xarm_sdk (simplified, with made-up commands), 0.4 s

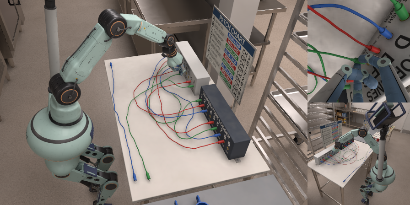R 600 177 57, 39 -1 -92, 92 -1 39, 17, tips 0 28 100, 11 2 143, -11 2 143. Base. Camera 131 -1050 1037, 18 71 -68, 97 -24 0
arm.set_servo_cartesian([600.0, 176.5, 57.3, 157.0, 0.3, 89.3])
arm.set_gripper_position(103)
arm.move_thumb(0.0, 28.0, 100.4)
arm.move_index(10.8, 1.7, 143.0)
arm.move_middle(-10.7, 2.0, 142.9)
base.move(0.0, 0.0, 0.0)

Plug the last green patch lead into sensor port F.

arm.set_servo_cartesian([612.1, 176.3, 57.8, 156.8, 0.3, 89.3])
arm.set_gripper_position(15)
arm.move_thumb(0.0, 28.0, 100.3)
arm.move_index(-7.3, -1.2, 132.4)
arm.move_middle(7.1, -1.0, 132.4)
base.move(-0.1, 0.0, 0.0)
